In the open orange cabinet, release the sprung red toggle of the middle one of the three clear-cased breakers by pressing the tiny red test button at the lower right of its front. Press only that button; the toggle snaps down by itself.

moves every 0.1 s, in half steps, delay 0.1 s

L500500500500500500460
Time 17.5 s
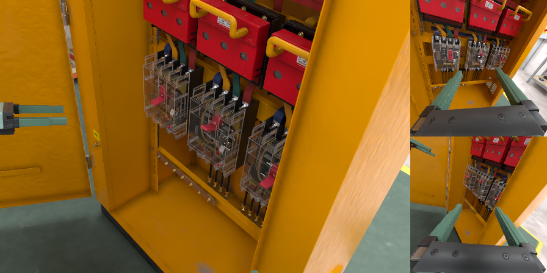C540 R522660342492517598597479512080e499690232 L428648436592517535539469413080e364693370

L507504502499500503460
L520510504499500504460
L540520505498500507460
L559532505495502510460
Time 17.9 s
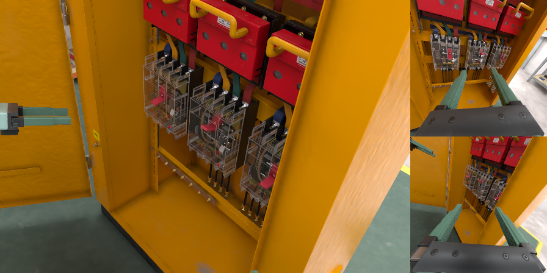C540 R522660342492517598597479512080e499690232 L435652437591521534540470413044e364693371

L576544505494502515460
L584552505495500517460
L588556503495498517500
L587558501494498515500
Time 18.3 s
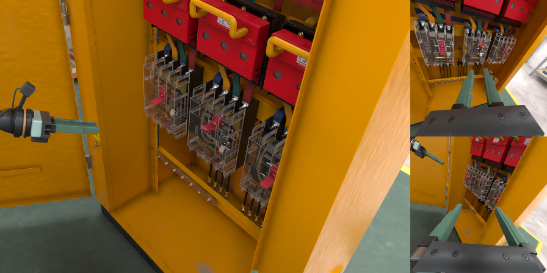C540 R522660342492517598597479512080e499690232 L451661438589532533543471414013e368693376

L585560500496498514500
L586564498496498514500e552510509
L586562498496498514500e559510505
L587562501498498511500e561508504
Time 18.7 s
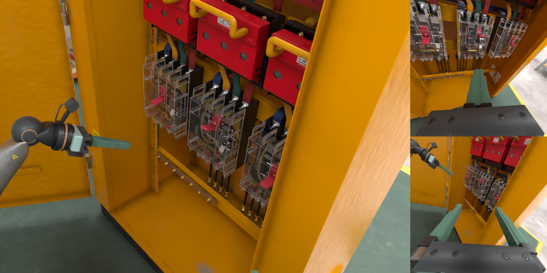C540 R522660342492517598597479512080e499690232 L470675438584542533547473416000e379694378

L584560505500498511500e560506502
L587560506500498511500
L588556510499496509500
L587554514501496508500
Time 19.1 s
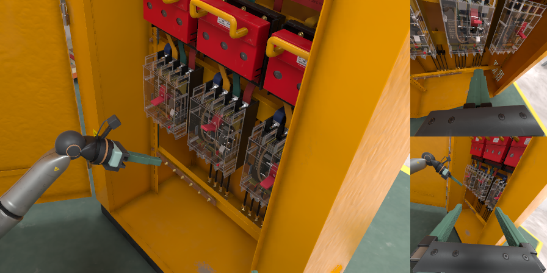C540 R522660342492517598597479512080e498690232 L488688440580549535550477417000e392695379

L591552517501496510500
L588546520503496508500
L582542522502496506500
L569534523502496506500
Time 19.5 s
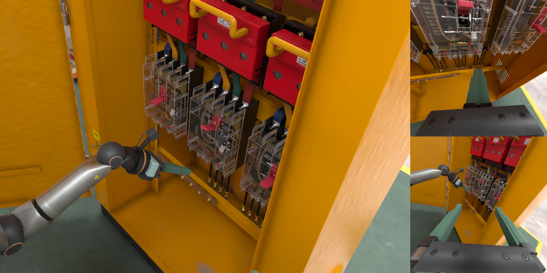C540 R522660342492517598597479512080e498690232 L507698444576553538554481418000e408691381

L551524518501496504500
L532514512
L517508507500498500500
hold
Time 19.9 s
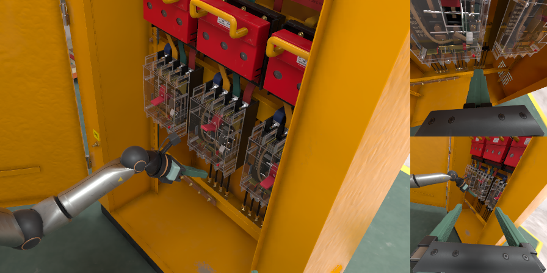C540 R522660342492517598597479512080e498690232 L515702447574554540556483419000e415688382

hold
hold
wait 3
L502500506
L508500512
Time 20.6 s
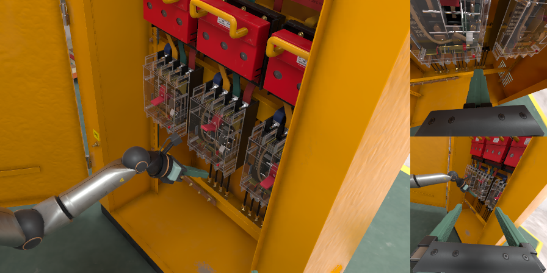C540 R522660342492517598597479512080e498690232 L516702447574554540556483419000e416688382

L515500520
L521502524
L521500524
L521500523
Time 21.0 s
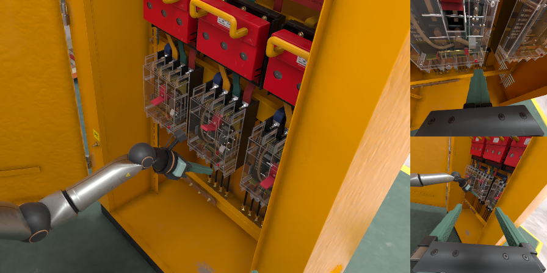C540 R522660342492517598597479512080e498690232 L519702452574554540556483419000e420684385

L519500519
L515500514
L512498511
L510500509
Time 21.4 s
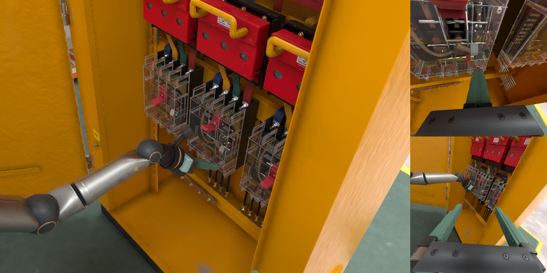C540 R522660342492517598597479512080e498690232 L523702456574554540556483419000e423681387

L510500509
L510500509502500499500
hold
hold
L497500497
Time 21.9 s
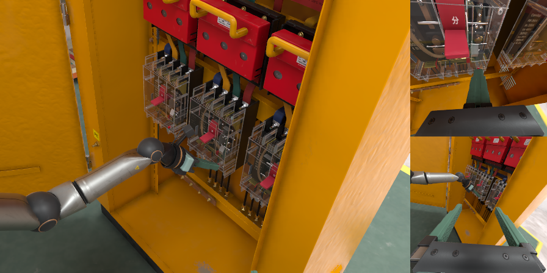C540 R522660342492517598597478512080e498690232 L523702456574555539556483419000e424680388

L481500483502500499540e481526483
L456496460499502498540e459544472
L432494439497502499540e434556462
L418492429497502499540e422556457
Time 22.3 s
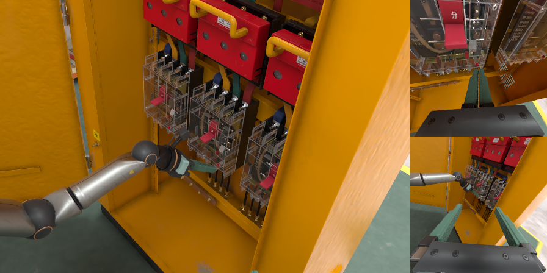C540 R522660342492517598597479512080e499690232 L516702449575554539555482418011e415689382

L417490427497504499540e420546458
L421486430497504499540
L427486436497504499540
L448490454498504501538
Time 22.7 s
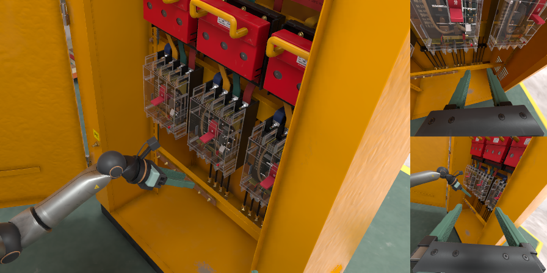C540 R522660342492517598597479512080e498690232 L500699434576554536553481417047e399697374

L469494473
L485498486
hold
hold
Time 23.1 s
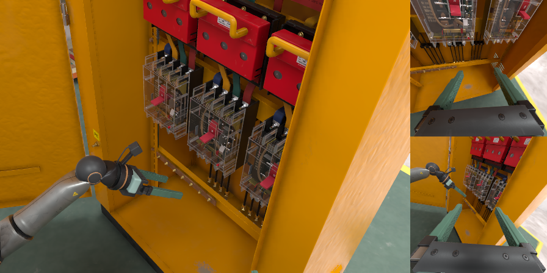C540 R522660342492517598597479512080e498690232 L494698429576554535552480417080e395698372

hold
hold
hold
hold
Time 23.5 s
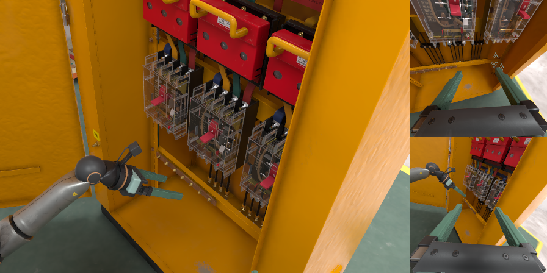C540 R522660342492517598597479512080e498690232 L494698429576554535552480417080e395698372

hold
hold
hold
hold
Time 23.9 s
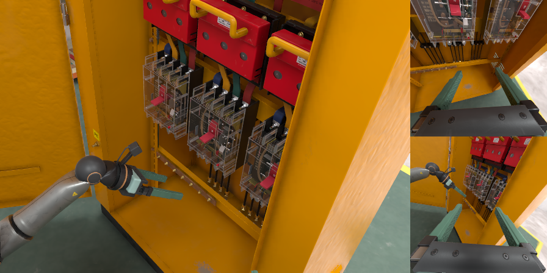C540 R522660342492517598597479512080e498690232 L494698429576554535552480417080e395698372

done
